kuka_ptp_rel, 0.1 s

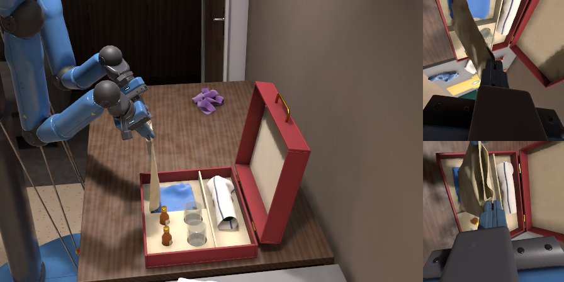R joints 31 -8 140 34 -109 -108, 403 -275 313, 50 31 -81, 85 -1 53, 2. L joints -51 6 121 -4 -86 132, 402 -166 314, 46 -48 -75, 85 -1 53, 2. Torso joints 813. Base. Camera 359 -1693 1172, 14 84 -53, 99 -16 1

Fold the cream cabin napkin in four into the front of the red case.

R: PTP_REL {A1 -0.79, A2 0.23, A3 -1.87, A4 -1.12, A5 0.61, A6 -0.26}
R: GRIP(4.9)
L: PTP_REL {A1 0.64, A2 0.28, A3 -1.72, A4 0.92, A5 0.25, A6 -0.15}
L: GRIP(0.0)
